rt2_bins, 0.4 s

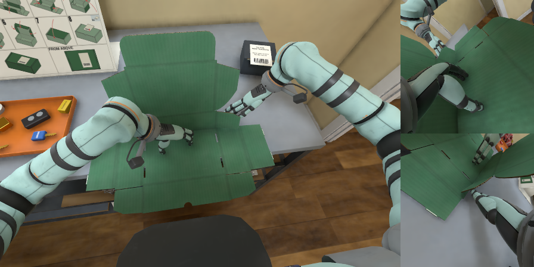R 477 -240 839, -3 -24 -97, 9 97 -24, 24, tips 44 88 62, 23 121 81, 3 129 85. L 391 16 834, 0 -1 -100, -27 96 -1, 68, tips 12 0 104, 17 -81 105, 4 -80 104. Base. Head -8 50. Camera 159 -12 1303, 50 -9 -86, -14 -99 2

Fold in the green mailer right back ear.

0 94 122 139 124 126 128 176 129 128 128 128 128 128 128 128 128 128 128 128 128 128 128 18 128 130 128 128 128 128 128 128 128 128 128 128 128 128
